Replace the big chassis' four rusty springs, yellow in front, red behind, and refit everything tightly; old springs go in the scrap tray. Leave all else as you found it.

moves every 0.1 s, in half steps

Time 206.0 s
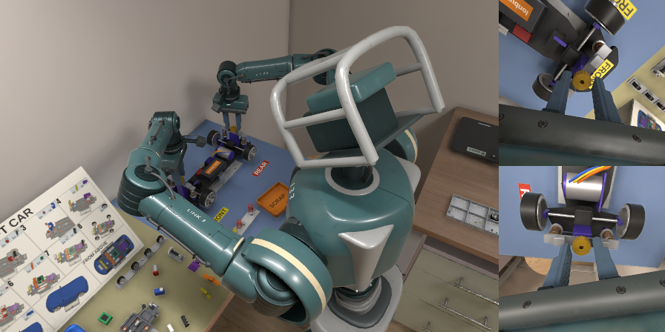C545 R478704503500600500406500534029e552641493 L439706443500600500476500403030e443634369

R500500500500624500500 L500500500499622502500
R500500500502624501500e497488497 L502500501500622500500e496512499
R500500500503622500500 L500502500500624500500
R500498500503622500500 L500500500502624501500e495508496
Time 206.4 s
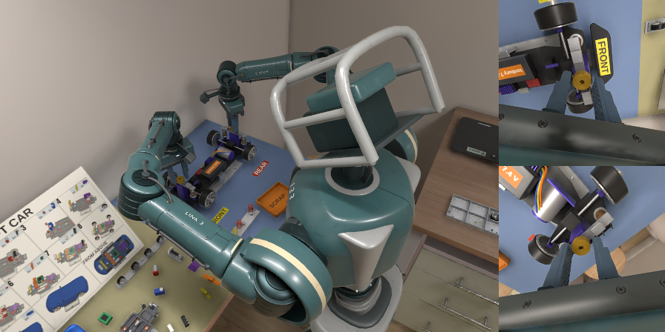C545 R478704503500600500467500594029e552639492 L439706443500600500410500457030e442637369

R500500500502622501500 L500500500502622501500
R500500500502624501500 L500500500500622500500
R500500500500624500500e498486496 L500500500499624502500e497512500
R498500499500622500500 L499500502499622502500
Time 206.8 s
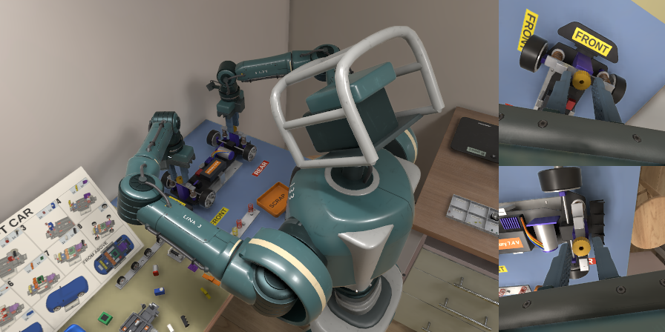C545 R478704503500600500552500585029e551638492 L439706443500600500410500543030e441640368

R500500500502622501500 L500500500500622500500e498506499
R500500500503622500500 L500502500500622500500
R500500500503622500500 L500500500502622501500
R500500500502622501500 L500500500502622501500e497506497
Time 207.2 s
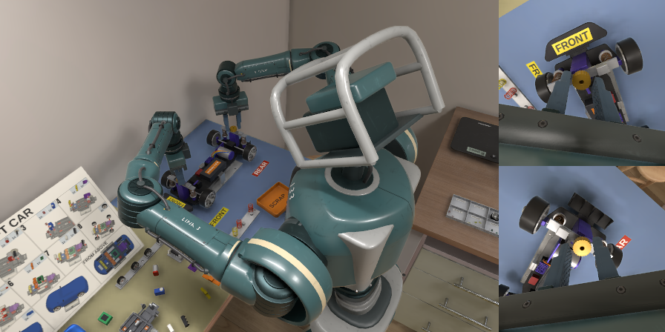C545 R478704503500600501597500524029e551635491 L439706443500600500465500594030e441642368

R500500500500622500500 L500500500500622500500
R500498500500624500500e494482492 L500500500499624502500
R500500500500622500500 L500502500499622502500
R500500500502622501500e500492497 L500500500502622501500e497502500
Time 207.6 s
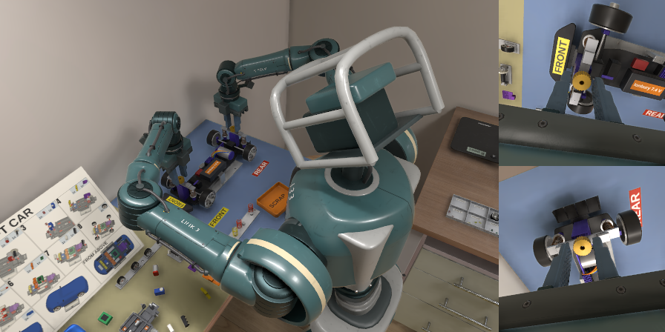C545 R478704503500600500573500432029e550632490 L439707443500600500560500580030e440644368

R500502500503622500500 L500500500500622500500
R500504500501614498470 L500502500500614500470
R500502500500574500500 L500504500500574500500
R500500500500530500500
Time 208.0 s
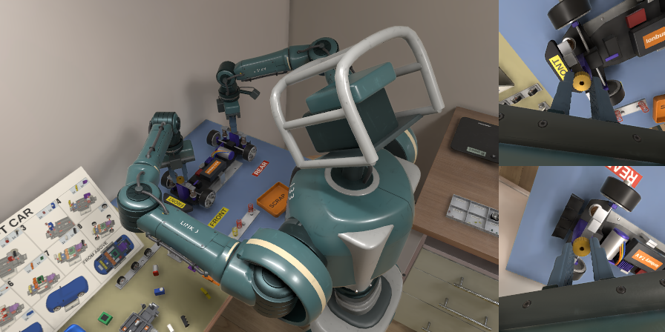C545 R478704503500600500516500401022e549631489 L439707443500600500596500527023e440646368

L500500500
R500500500500492500500 L500500500500492500500
R500500500500450500500 L500500500500450500500e502492501
R500500500499404502500 L500500500500404500500
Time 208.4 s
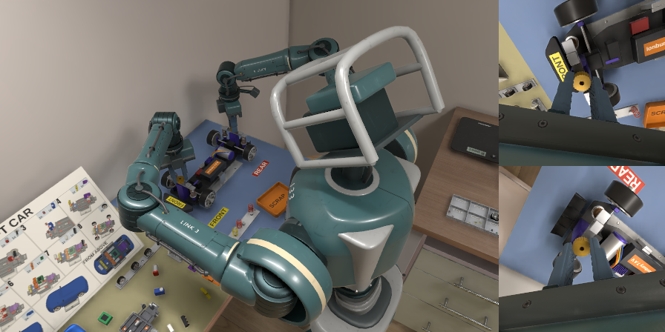C545 R478704503500600500538500408022e549632490 L439707443500600500587500549022e440645368

R500500500499380502500 L500500500500380500500
R500500500498376499500 L500500500500378500500e503488503
R500500500498376499500 L500500500500378500500
R500500500498376499500 L500500500501376498500
